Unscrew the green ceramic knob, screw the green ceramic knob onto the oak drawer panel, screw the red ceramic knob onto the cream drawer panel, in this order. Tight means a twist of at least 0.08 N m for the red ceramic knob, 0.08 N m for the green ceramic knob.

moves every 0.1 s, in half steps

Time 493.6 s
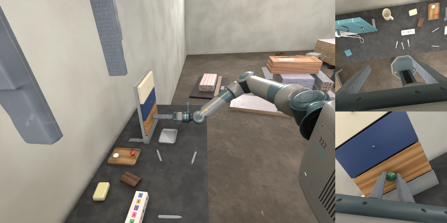C531 R467645482401500517512570570029e606603487 L476520294500600500517500599128e541494258

R502498501359502526500e503510499
R502498501359502526500
R503498499359500526500
R503498499359498526500
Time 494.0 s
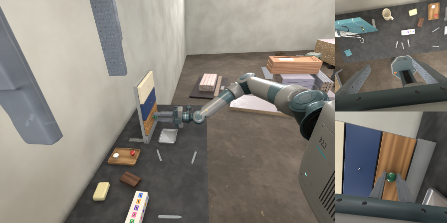C531 R467645483402500518500600497030e607605487 L476520294500600500517500599128e541494258

R503498499359498526500e503508499
R503498497359500526500
R503496497366500524504
R501496496404500517500
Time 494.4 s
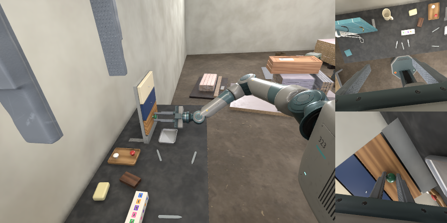C531 R468646483402500518487567427029e608606487 L476520294500600500517500599128e541494258

hold
R501494498480500502500
hold
hold
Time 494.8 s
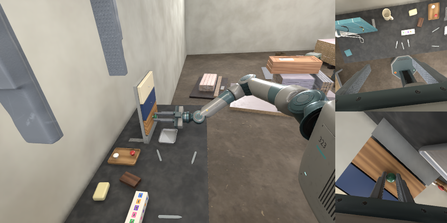C531 R468645482402501518486555418029e608607487 L476520294500600500517500599128e541494258

R501494498499500502504
hold
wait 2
R501494498499500502515
R501494498499500502511
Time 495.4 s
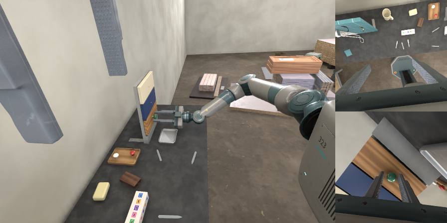C531 R467645483402500518485555418043e608607487 L476520294500600500517500599128e541494258

hold
hold
R514500496
R537498491
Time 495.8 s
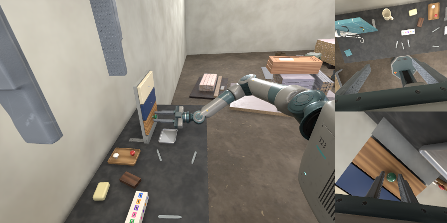C531 R468645482402500518485555418040e608607487 L476520294500600500517500599128e541494258

R559496479501500498500
R575494463499500496500
R570492445495500488500
R555494427491500476500
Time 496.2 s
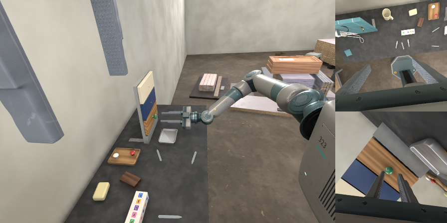C531 R480645476402504518487554417040e616602488 L476520294500600500517500599128e541494258

R532494414488500465500
R515492402486500460500
R501492393484500457500
R491492386484500457500e439498499
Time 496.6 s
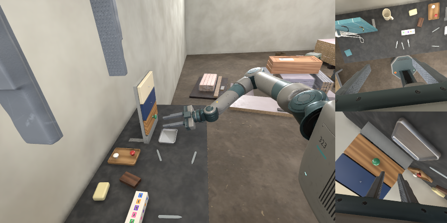C531 R482644460406528518498549413040e617598488 L476520294500600500517500599128e541494258

R479494382484502457500e411508497
R469494381485502455500
R460494384485502455500
R451494390486502453500
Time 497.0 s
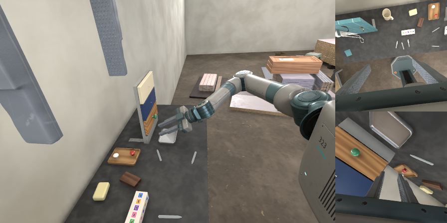C531 R476643441416552516508540409040e600600487 L476520294500600500517500599128e541494258

R445494398485502455500
R438496406487504456500e339486450
R433498420487504456500
R430500431487506456500
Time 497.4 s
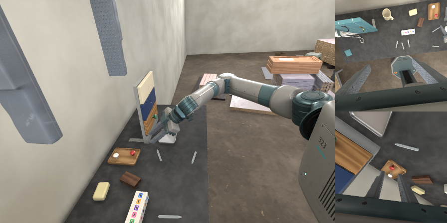C531 R465643427433573512515530406040e573598479 L476520294500600500517500599128e541494258

R430504444487506456500
R430508456487506456500
R429512471489506456500
R433518485489506456500
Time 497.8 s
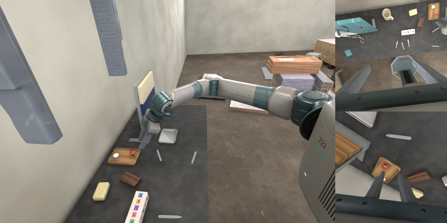C531 R452645420455589508518518403040e552595467 L476520294500600500517500599128e541494258

R435522498489506456500
R442528511489508456500
R449532521490508459500
R460538533492508460500
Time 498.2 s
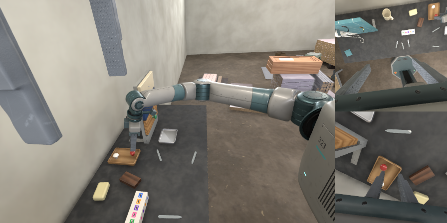C531 R442650422480598503517506402040e536593453 L476520294500600500517500599128e541494258

R471540539493506462500
R481538538496506467500
R490532532497506476500
R498520520500504485500
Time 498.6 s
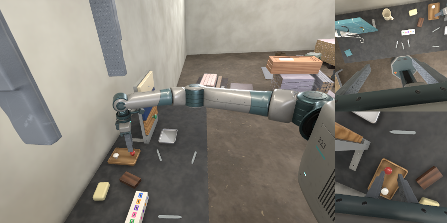C531 R438657428499600499515499401040e525593438 L476520294500600500517500599128e541494258

hold
hold
R503498503
hold
hold
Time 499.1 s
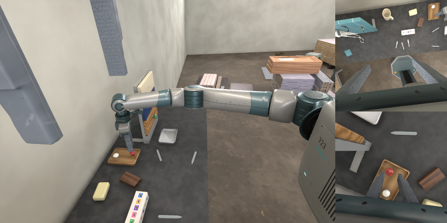C531 R438657429500600500514500401040e523593436 L476520294500600500517500599128e542494258

hold
hold
R504498501
hold
hold
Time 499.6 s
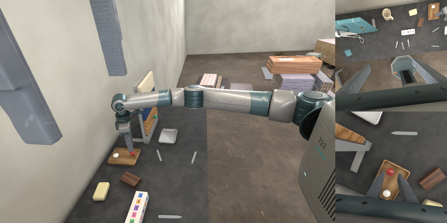C531 R439658429500600500514500401040e524593436 L476520294500600500517500599128e541494258

hold
R500516500499500502497
R499536504
R501546504
R501546503
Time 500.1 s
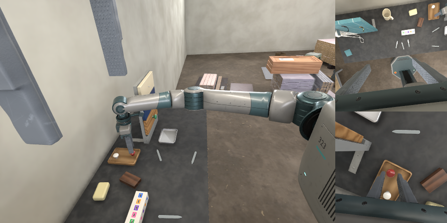C531 R438662430500600500514500401037e524596436 L476520294500600500517500599128e541494258

R502534501500500500500
R503524499
R503516499
hold
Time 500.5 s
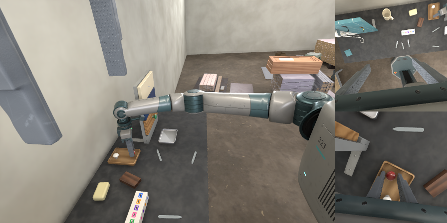C531 R438668430500600500514500401037e524599435 L476520294500600500517500599128e541494258

hold
R503500499
R503498499500500500463
hold
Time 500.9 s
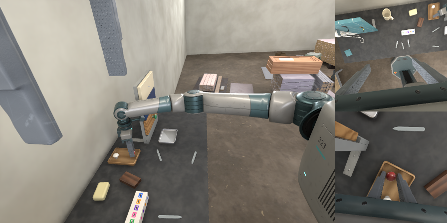C531 R438669430500600500514500401029e524599435 L476520294500600500517500599128e541494258

hold
hold
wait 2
R503476499
R504454495e500472500
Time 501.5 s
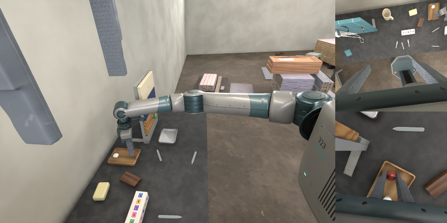C531 R438667430500600500514500401028e523599435 L476520294500600500517500599128e541494258

R511436478501496504500
R520430462502492507500
R525434455503484516500
R528440459505476523500
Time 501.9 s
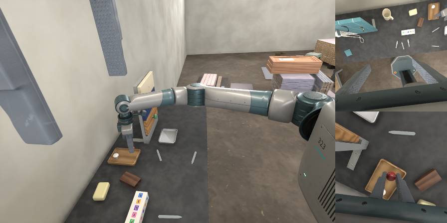C531 R440656424494600502520503402028e527593441 L476520294500600500517500599128e541495258

R533444464506470527500
R536444467507468530500
R540444473510468528500
R543444476512468529500
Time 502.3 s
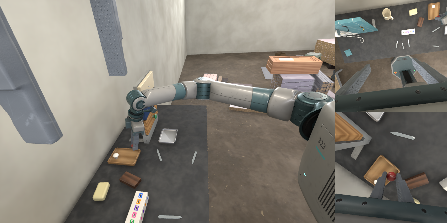C531 R446647419476597504536513408028e537591454 L476520294500600500517500599128e541495258

R548446482514468530500
R550446487516468530500
R554446494516470528500
R555444499519470527500
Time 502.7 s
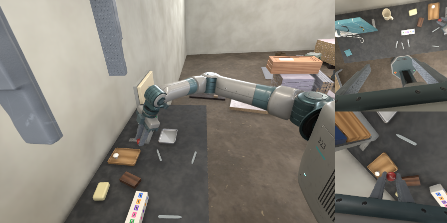C531 R455638418458590507548529418028e547590464 L476520294500600500517500599128e541495258

R555444505521472528500e566482549
R556446510522472528500
R558446516522472528500
R558446521523474526500
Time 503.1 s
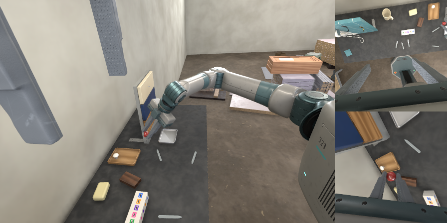C531 R463630420444582510554546430028e560587473 L476520294500600500517500599128e541494258

R557446527525474527500
R555446532527476528500
R553448538529478528500
R552446542529478528500
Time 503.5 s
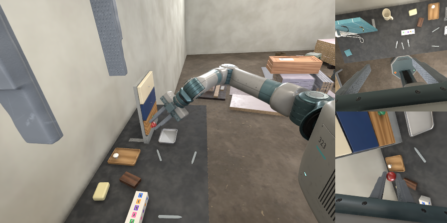C531 R473620426428568513554567448028e574586480 L476520294500600500517500599128e541494258

R550448548531478527500
R546450553531480527500
R542452558531482527500
R541452562533482527500
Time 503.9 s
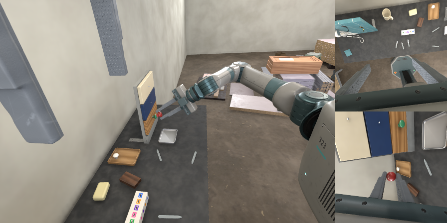C531 R481612436416553515546583468028e592586486 L476520294500600500517500599128e541494258

R537454567534484526500
R532454569536486526500
R527456572536488526500
R522460574535488528500
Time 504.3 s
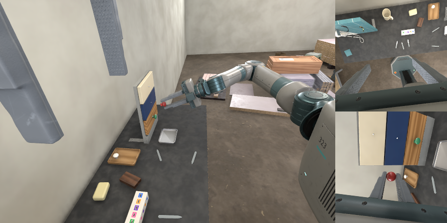C531 R486605448408536517535593490028e612587489 L476520294500600500517500599128e541494258

R517462577536490526500
R512464580538492527500
R506464580538492527500
R501468580538494527500
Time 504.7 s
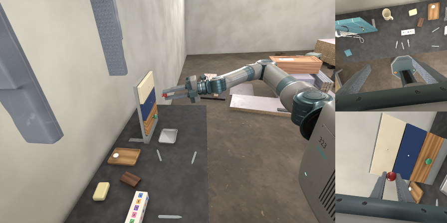C531 R487599462403517517519597512028e627587488 L476520294500600500517500599128e541494258

R495472580538496527500
R487478580536498524500
R481484574526498517500
R479490565
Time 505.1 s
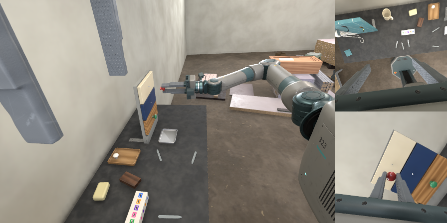C531 R484596476402502517507595530028e632587488 L476520294500600500517500599128e541495258

R484492543
hold
hold
hold
hold
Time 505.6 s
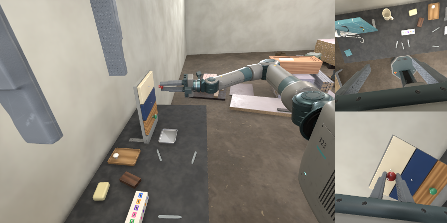C531 R483595480402501517506595531028e632587488 L476520294500600500517500599128e541494258

hold
hold
hold
R501496496
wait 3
R477496501499500502500
R453496504
R437496505501500503500
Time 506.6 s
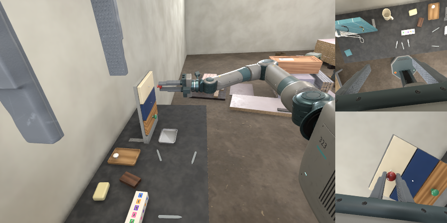C531 R479595480401500517506595531028e628587488 L476520294500600500517500599128e541494258

R442498504
R459498504
R477496501
R487496500
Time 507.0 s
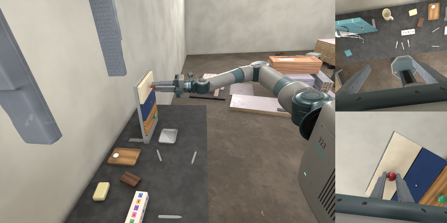C531 R471595481402500517505595531028e620589489 L476520294500600500517500599128e541494258

R490496497
R492496499
R492496499493500502500
R494496498455500509500
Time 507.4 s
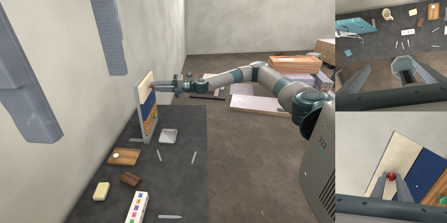C531 R470595482402500517505595530028e619589489 L476520294500600500517500599128e541494258

R494496498410500517500e489500503
R496496499379500524500
R496496499366500524500
R496496499362500525500
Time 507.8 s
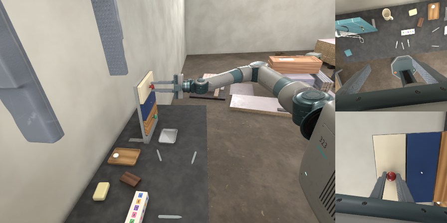C531 R470595482402499518494596472028e618589489 L476520294500600500517500599128e541494258

R496496499359500526500
R496498499359500526500
R496498499368500525500
R503498497407500516500
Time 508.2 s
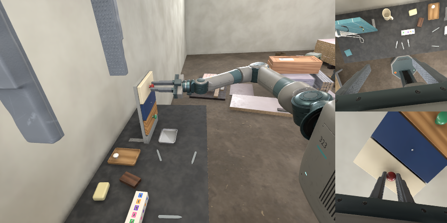C531 R470595482402499518483544412028e618590489 L476520294500600500517500599128e541494258

R510498495449500509500
hold
R510498495
hold
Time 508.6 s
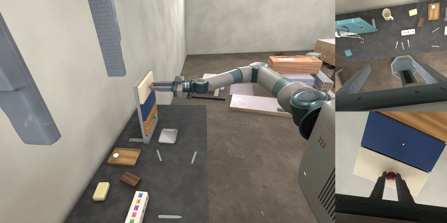C531 R470595482402500519482523404028e619590489 L476520294500600500517500599128e541494258

hold
hold
R504498495500500500504
R499498496494500500500
R499498496460500508500
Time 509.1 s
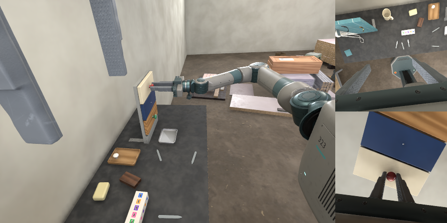C531 R470595482402500519482522404029e619590489 L476520294500600500517500599128e541494258

R501498498420500514500
R501498498391500520500e497500501
R503498499379500522500
R501498496377500523500
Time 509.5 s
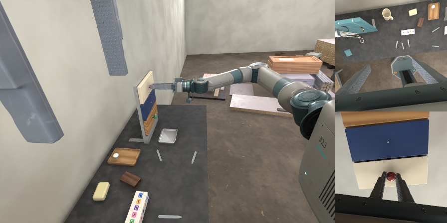C531 R470595482402500519482467407029e619590489 L476520294500600500517500599128e541494258

R501498496381500523500
R501498496415500515500
R501498496455498509515
R501498496484500503508
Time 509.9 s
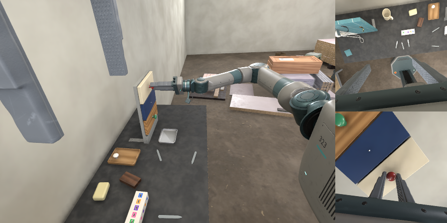C531 R470595482402501518488422438042e619591489 L476520294500600500517500599128e541494257

hold
R503498499500500500500
hold
R503498499504500499500
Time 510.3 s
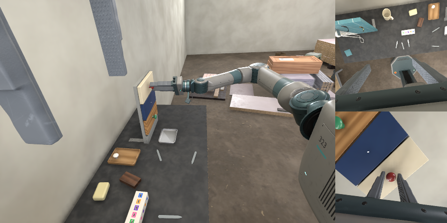C531 R469595482402500518489421439037e619591489 L476520294500600500517500599128e541494257

R501496496516500497500
R501496496554500490500
R501496496593500484500
R503496499621500478500
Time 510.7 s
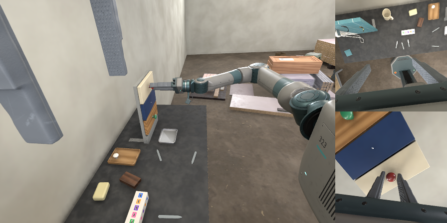C531 R469595482402501518486434426037e619591489 L476520294500600500517500599128e541494257

R503496499632500475500
R503498499636500475500
R501496498638500475500
R501496498638500475500e496492501 Le494504504
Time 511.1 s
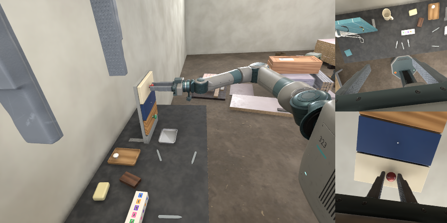C531 R470595482402500518482516403037e619590489 L476520294500600500517500599128e541494257

R501498496638500475500
R503496497638500475500
R503498497639500473500
R501496496639500473500
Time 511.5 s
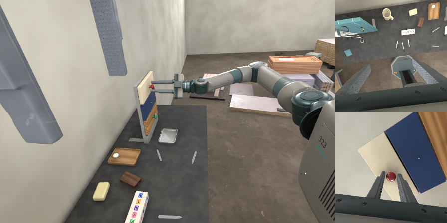C531 R470595482402500518490584446037e619589489 L476520294500600500517500599128e541494257

R501496498638500475500
R501496498638500475500
R501498498638500475500
R501496496638500475500
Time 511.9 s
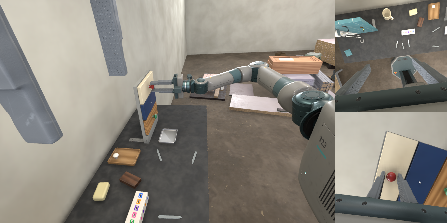C531 R469595482402500518504597524037e618589489 L476520294500600500517500599128e541494257

R501496496638500475500
R501496496638500475500
R501498496638500475500
R503498497638500475500
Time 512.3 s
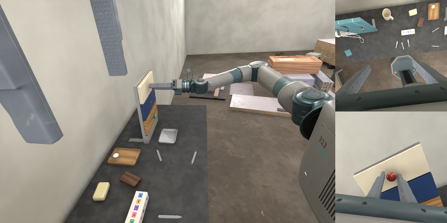C531 R469595482402500518515548587037e618589489 L476520294500600500517500599128e541494257

R503496499636500475500
R503496499636500475500
R501496498638500475500e496490501 Le494504504
R501498496639500473500
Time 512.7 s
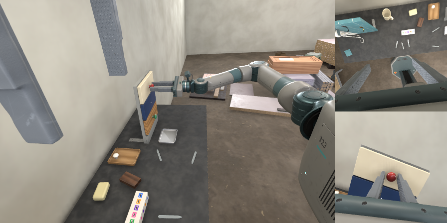C531 R469595482402500518517469594037e618588489 L476520294500600500517500599128e541494257

R501496496641500474500
R501496496641500474500
R503498499632500475500
R503496499594500482500
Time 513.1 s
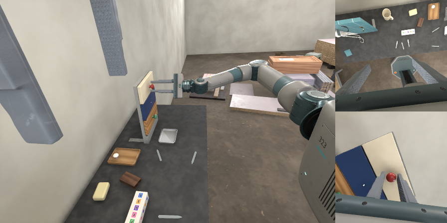C531 R469595482402500518507409541037e618587489 L476520294500600500517500599128e541494257

hold
hold
R501496496504500499494
hold
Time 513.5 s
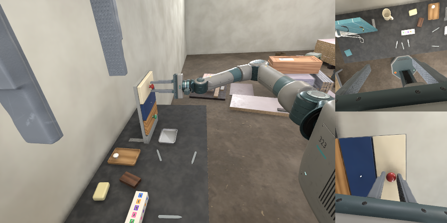C531 R469595482402500518503402520031e618587489 L476520294500600500517500599128e541494257

R501498496500500500494
hold
R501498498493500502500
R501498498455500509500
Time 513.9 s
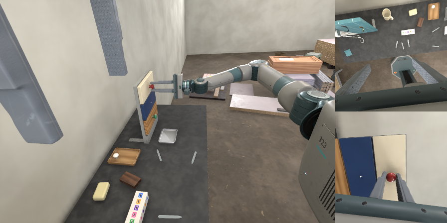C531 R469595482402500518503402521029e618587489 L476520294500600500517500599128e541494257

R501498498411500515494
R501498498379500522500
R501498498366500524500
R501498498362500525500
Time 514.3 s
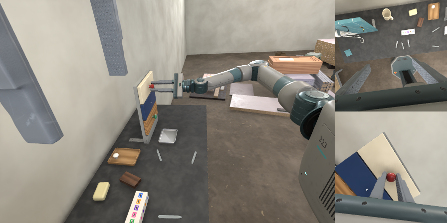C531 R469595482402500518513432572029e618588489 L476520294500600500517500599128e541494258

R501498496361500527500
R501498496361500527500
R501500496362500525500
R501500496362498525500
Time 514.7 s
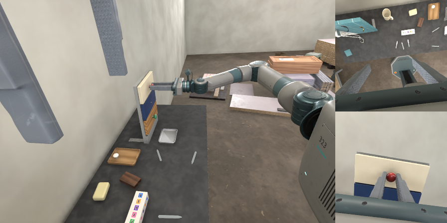C531 R469595482402500518518498598029e618588489 L476520294500600500517500599128e541494258

R501500496362498525500e497500501
R502500494362500525500 Le499502510
R502498494362500525500
R502498494362500525500e495502503
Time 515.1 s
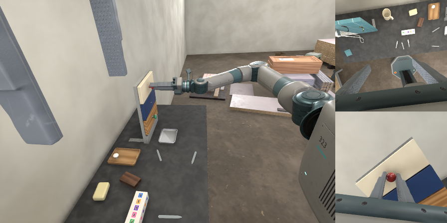C531 R469595482402499518511579560029e618589489 L476520294500600500517500599128e541494258

R502498494362498525500
R500498494362498525500
R500498494361500527500
R500498494361500527500
